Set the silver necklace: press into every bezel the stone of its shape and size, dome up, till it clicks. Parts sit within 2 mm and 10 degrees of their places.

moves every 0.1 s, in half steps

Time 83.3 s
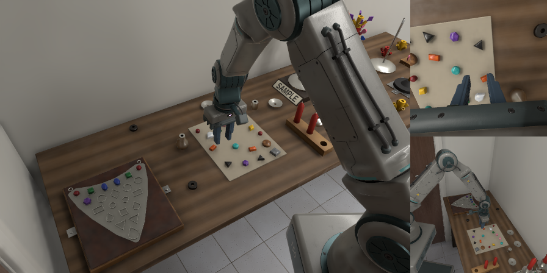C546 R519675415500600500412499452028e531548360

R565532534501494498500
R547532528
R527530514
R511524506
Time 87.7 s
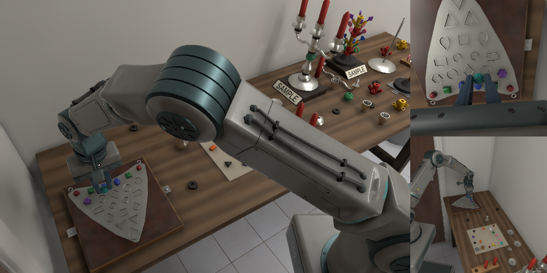C546 R438675369500600500413500450018e497566326

R486522491
R496512499
hold
R502500501
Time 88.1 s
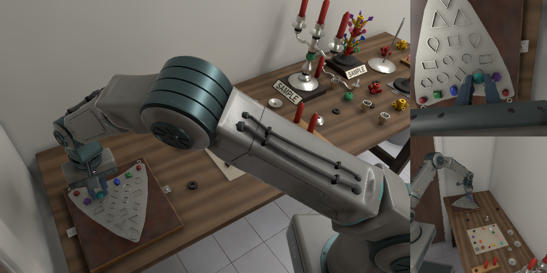C546 R436678368500600500413500450018e495569326

hold
hold
hold
R500506500
R500512500
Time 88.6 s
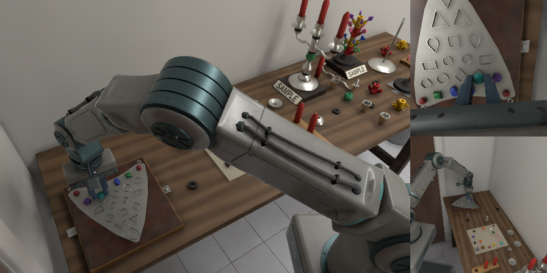C546 R436679368500600500413500450018e495569326

R499514502
R500512503
R502512501
R501510498
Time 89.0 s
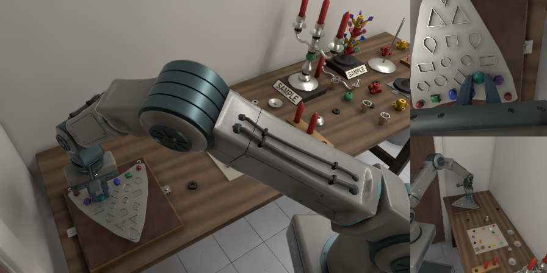C546 R436682368500600500413500450018e494571327

R500508500
hold
hold
R500504500500500500510
R500504500500500500506
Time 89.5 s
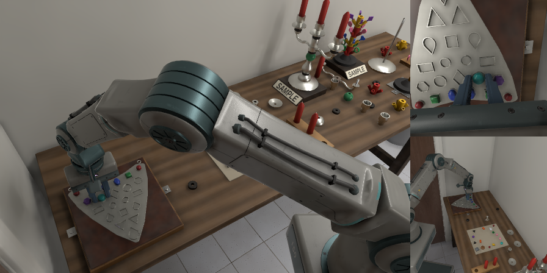C546 R436682368500600500413500450027e494571327

hold
hold
R500494500
R500486500
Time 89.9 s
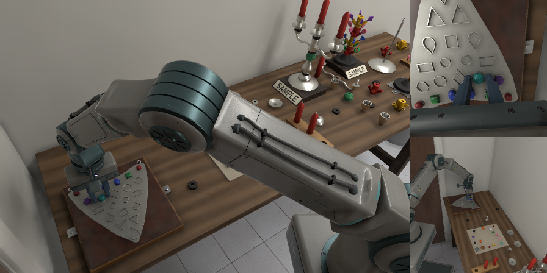C546 R436682368500600500413500450024e494571327

R500482500
R500486500
R500494500500500500476
R500502500
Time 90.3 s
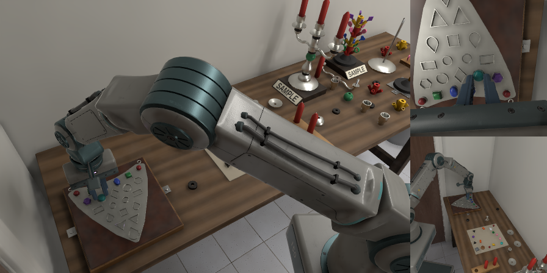C546 R436679368500600500413500450001e495569327

R500508500
R500516500
R500520500
R500528500
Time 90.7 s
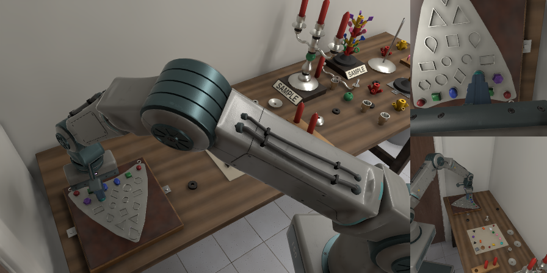C546 R436680368499600500413500450000e495570327

R500532500
hold
hold
R500516500
R500502500
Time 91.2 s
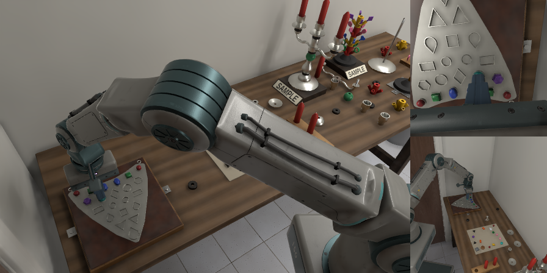C546 R436680368500600500413500450000e495570327

R500490500
R506476502500500500524
R520464514
R540464527
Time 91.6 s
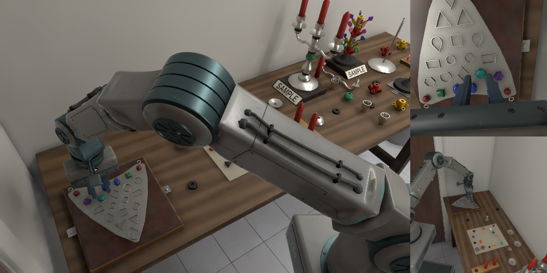C546 R437676369500600500413500450024e496567327

R560468543500502500500
R578470553500504500500
R586474559500506500500
R589476562500506500500e538460523
